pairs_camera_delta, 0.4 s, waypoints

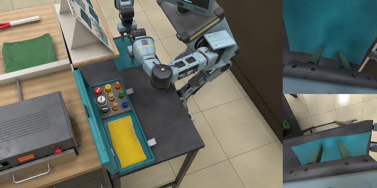R -91 -354 1759, -5 56 83, 94 -27 23, 48. L -25 -197 1657, -5 56 83, 94 -25 22, 48. Base. Camera 1278, 5 -56 -83

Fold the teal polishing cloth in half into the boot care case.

R: position x=-1 y=+1 z=+2 rotation rx=-0.1 ry=-0.1 rz=+0.0 grip=-4 | L: position x=-1 y=+2 z=+1 rotation rx=+0.0 ry=-0.1 rz=-0.1 grip=-5 | base forward=+0 left=+0 turn_left=+0.0
